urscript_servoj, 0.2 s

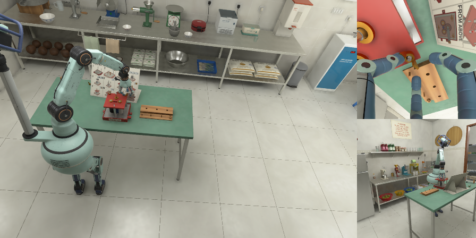R joints 45 26 100 6 45 10, 357 -369 172, 4 -6 -100, 53 -85 7, 45, tips 0 -30 146, 27 16 146, -26 15 146. Torso joints 279. Base. Camera -1084 -600 1437, 68 -11 -73, -4 -99 11
servoj([0.7795, 0.4568, 1.7415, 0.1071, 0.7776, 0.1675])
rq_move(174)
set_thumb([0.000, -0.030, 0.146])
set_index([0.027, 0.016, 0.146])
set_middle([-0.026, 0.015, 0.146])
set_torso([0.279])
set_base([0.000, 0.000, 0.0000])

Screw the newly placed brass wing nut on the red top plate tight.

servoj([0.7655, 0.4595, 1.7344, 0.0869, 0.7839, 0.3525])
rq_move(170)
set_thumb([0.000, -0.034, 0.147])
set_middle([-0.027, 0.015, 0.146])
set_base([0.000, 0.000, 0.0004])
